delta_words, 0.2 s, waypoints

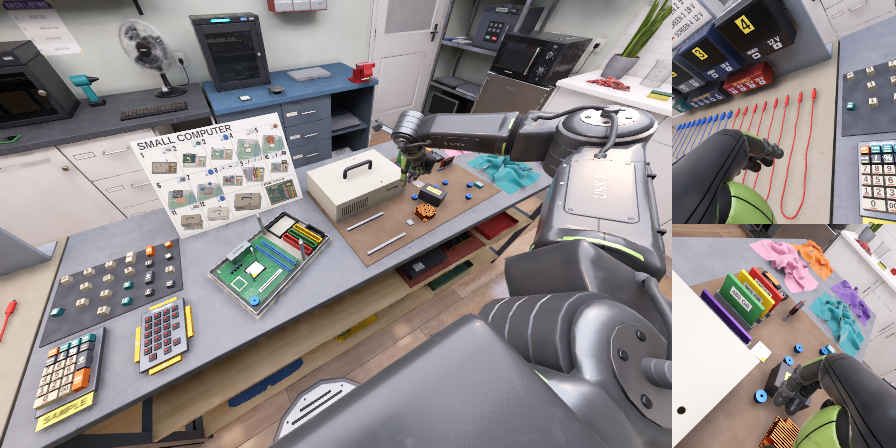R 230 431 581, 0 100 0, 72 0 70, 35, tips 15 22 125, 23 72 125, 6 72 125, -10 40 66, -21 39 60. L -568 352 -11, 0 100 0, 89 -1 -46, 96, tips 15 12 123, 21 -106 124, 4 -106 125, -13 -107 122, -28 -104 102. Base. Head -28 48. Camera 571, 0 74 67, 100 0 0

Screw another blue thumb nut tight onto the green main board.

R right 13 away 11 ccw 9 close 1t500500500i500500500m500500500r500500500l500500500 L right 0 tipaway 0 B500500500
